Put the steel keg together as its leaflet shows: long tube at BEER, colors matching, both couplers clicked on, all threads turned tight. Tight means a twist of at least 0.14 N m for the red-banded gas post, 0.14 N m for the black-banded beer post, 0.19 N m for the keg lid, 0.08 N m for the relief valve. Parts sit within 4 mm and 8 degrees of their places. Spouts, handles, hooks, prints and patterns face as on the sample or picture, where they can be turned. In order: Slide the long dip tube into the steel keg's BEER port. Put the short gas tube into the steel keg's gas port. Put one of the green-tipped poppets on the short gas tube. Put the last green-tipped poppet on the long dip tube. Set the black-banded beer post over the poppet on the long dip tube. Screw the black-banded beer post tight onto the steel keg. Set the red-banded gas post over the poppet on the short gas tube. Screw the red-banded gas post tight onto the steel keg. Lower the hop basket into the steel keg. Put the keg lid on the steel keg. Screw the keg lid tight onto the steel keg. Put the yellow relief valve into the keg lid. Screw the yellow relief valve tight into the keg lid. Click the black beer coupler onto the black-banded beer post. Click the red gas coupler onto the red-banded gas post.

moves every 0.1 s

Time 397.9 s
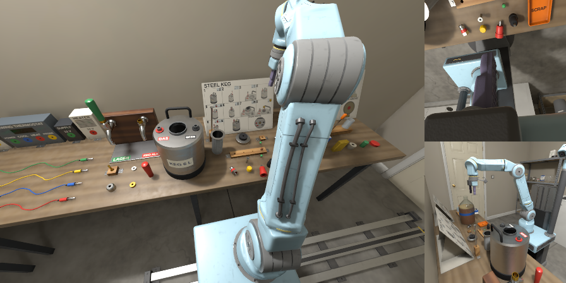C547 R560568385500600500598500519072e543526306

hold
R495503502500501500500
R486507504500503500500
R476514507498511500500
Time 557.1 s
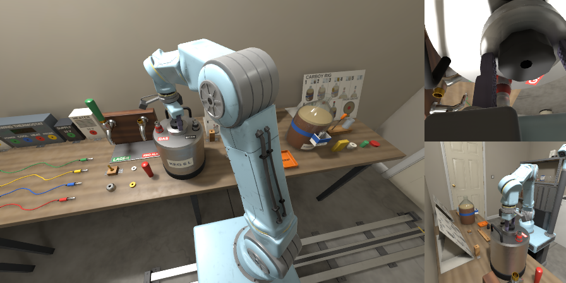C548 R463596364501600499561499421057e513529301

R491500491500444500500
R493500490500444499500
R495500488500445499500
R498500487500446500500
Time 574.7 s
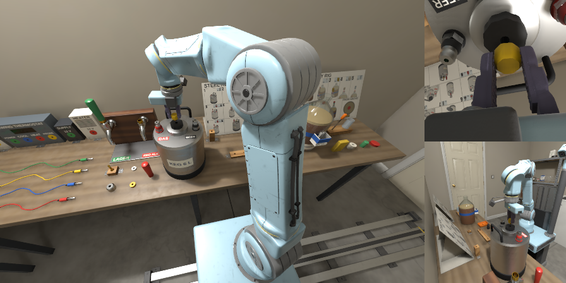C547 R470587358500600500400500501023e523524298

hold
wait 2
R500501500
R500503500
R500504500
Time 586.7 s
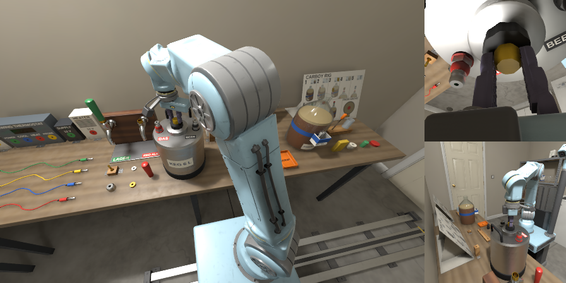C548 R465592360500600500591500459023e509527293

R504500503500555500500
R505500503500555500500
R505500502500555500500
R505500501500555500500
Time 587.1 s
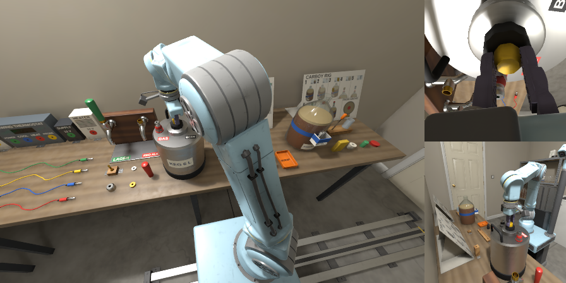C547 R467592362500600500531501405023e506527291

R506500499500555500500
R505500498500555500500
R505500497500556500500
R504500497500555500500e489502490
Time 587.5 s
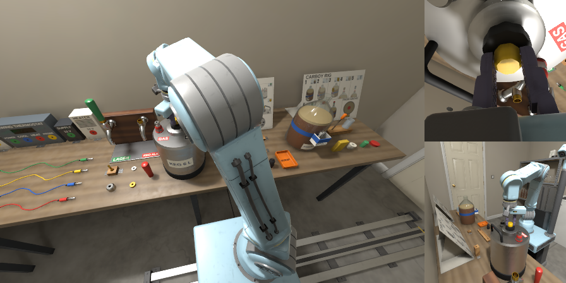C548 R469592361500600500449500414023e504528288

R504500496500554500500e487503489
R503500495500554500500
R502500496500546500500
R501500497500536500511e483507490
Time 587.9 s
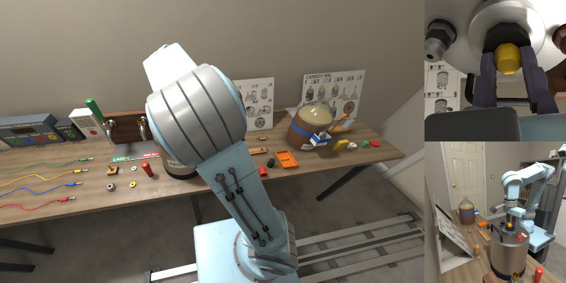C547 R470592359500600500403500474023e498529284

R500500498500521500500
hold
R500500500500501500500
hold
hold
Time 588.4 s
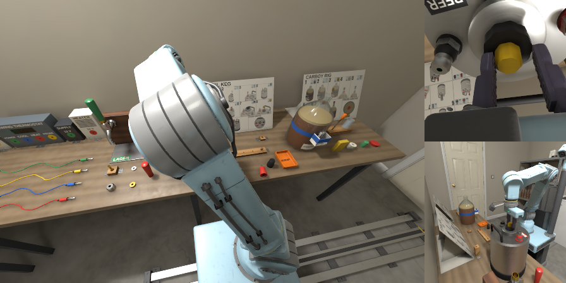C547 R470592359500600500400500493034e495531282

R501500501500487500500
R502500503500472500500
R501500506500460500500
R499500507500450500500
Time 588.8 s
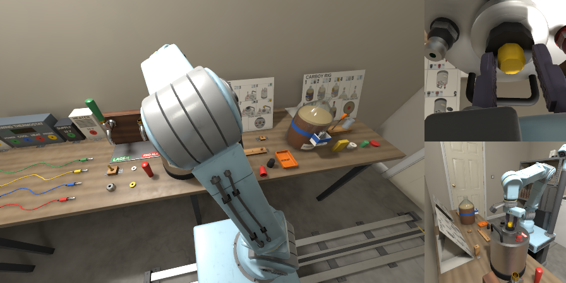C547 R471592360501600500410501457034e498529284

R497500506500446500500
R495500505499445500500
R493500504499444500500
R493500503500445500500
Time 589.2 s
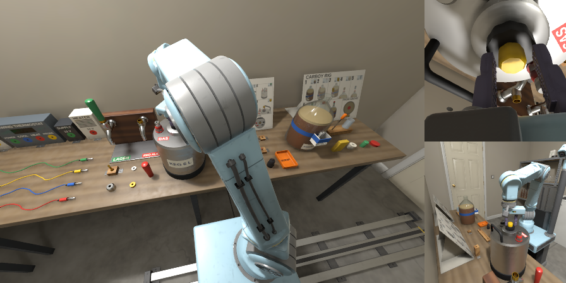C548 R469592362500600500470500404034e503528289

R493500501500445500500
R493500500500446500500
R493500498500445500500
R493500496500445500500
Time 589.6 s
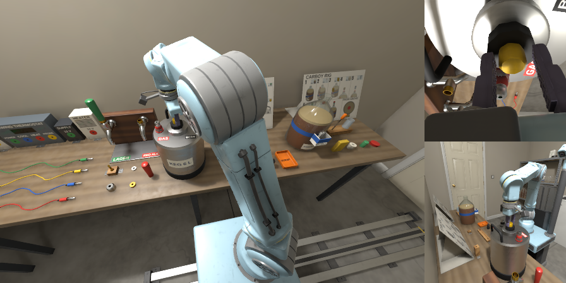C547 R466592362500600500551501414034e506528292

R494500495500445500500
R496500494500446500500
R497500493500446499500
R498500493500445499500e505498499
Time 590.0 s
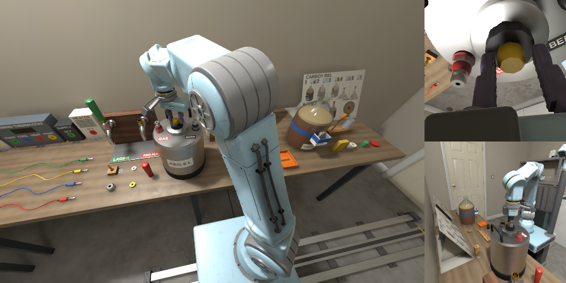C547 R464592360500600500598500479034e510527294

R500500493500445500500
R502500493500447500500
R503500494500448500500
R503500494500448500500
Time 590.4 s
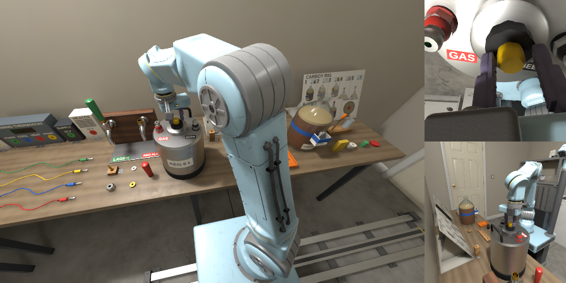C547 R464592357499600500582500557034e514525293

R505500495500448500500
R506500496500450499500
R506500497500450499500
R506500498500450500500
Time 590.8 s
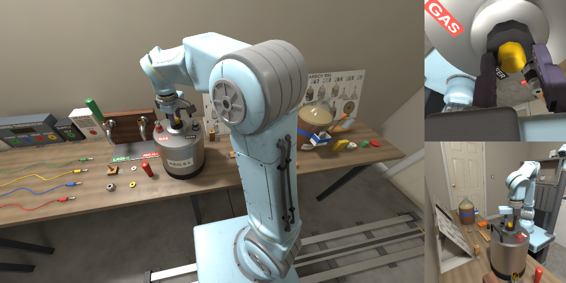C547 R466592355500600500519500598034e518524293

R507500500500450500500
R507500502500450500500
R506500503499450500500
R506500503499451500500
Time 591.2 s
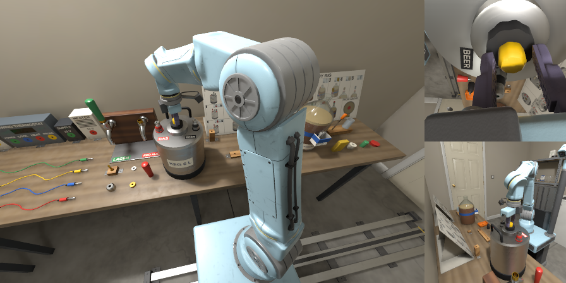C547 R469592355500600500446500584034e521524295

R505500504500450500500
R504500506500450500500
R503500507500450500500
R500500506500457500500e500501504
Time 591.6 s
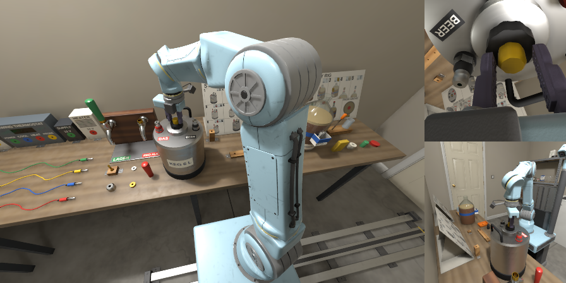C548 R471592358500600500403500524034e523524297

R497499503500468500466
R497500502500481500500
hold
hold
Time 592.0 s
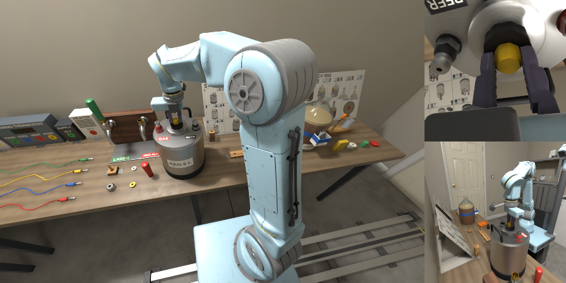C547 R470592359500600500400500492023e522525298

hold
hold
hold
hold
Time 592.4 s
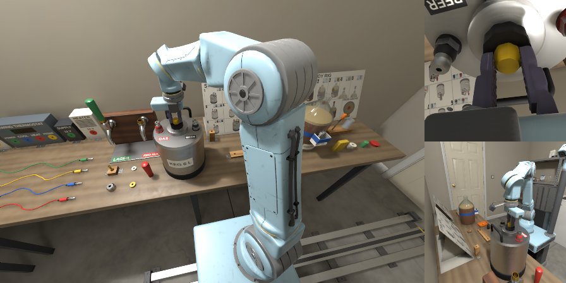C547 R470592359500600500400500493023e522525298

R500501499500513500500
R500501498500527500500
R499501497500539500500
R498501496500546500500
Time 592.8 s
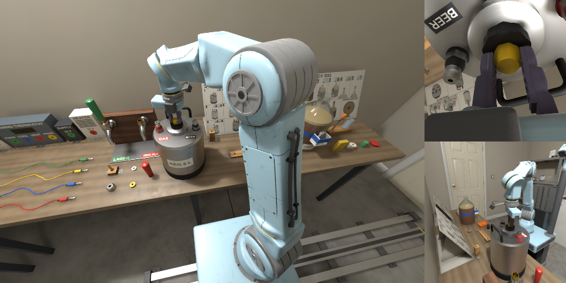C547 R470592358500600500404500528023e522524297

R498501496500549500500
R497501497500550500500
R496501498500551500500
R496501498501550500500
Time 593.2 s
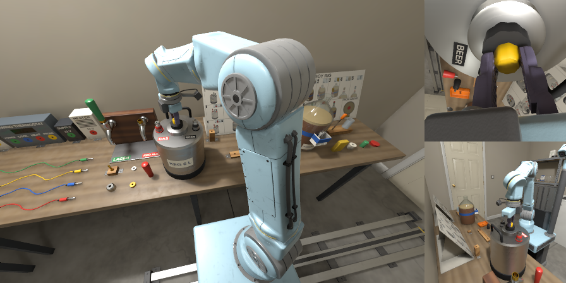C547 R469592356500600499449501586023e520524295

R496501499501550500500
R496501500500551500500
R496501501500550500500
R496501502501550500500
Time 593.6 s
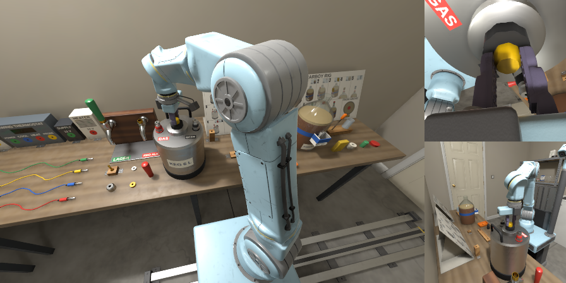C547 R466592356500600499522501597023e517525294

R496501502501551500500e490502496
R497501503501552500500e489502496
R498501504501552500500
R499501504500553500500
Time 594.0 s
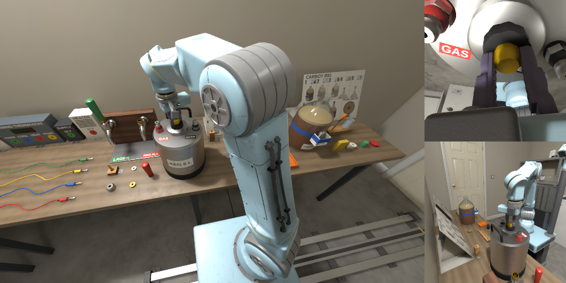C548 R465592357499600500585501553023e513526293

R499501505500553500500
R500501505500553499500
R501501505500552499500
R502501504500553500500
